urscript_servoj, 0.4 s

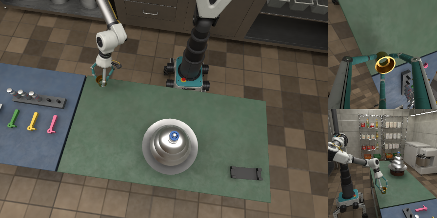R joints 86 102 -118 127 46 -61 89, 370 -583 74, 24 -26 -94, 62 -70 35, 42, tips 0 -25 199, 24 15 199, -24 15 199. Torso joints 376. Base. Camera 913 -262 1105, -35 3 -93, -3 100 5
servoj([1.4995, 1.7846, -2.0517, 2.2228, 0.8054, -1.0645, 1.5504])
rq_move(194)
set_thumb([0.000, -0.025, 0.199])
set_index([0.024, 0.015, 0.199])
set_middle([-0.024, 0.015, 0.199])
set_torso([0.376])
set_base([0.000, 0.000, 0.0000])

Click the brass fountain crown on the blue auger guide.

servoj([1.6386, 1.7421, -1.8617, 2.3270, 1.0319, -1.3432, 1.4500])
rq_move(216)
set_thumb([0.000, -0.002, 0.191])
set_index([-0.007, -0.002, 0.187])
set_middle([0.007, -0.002, 0.187])
set_base([0.000, 0.000, -0.0001])
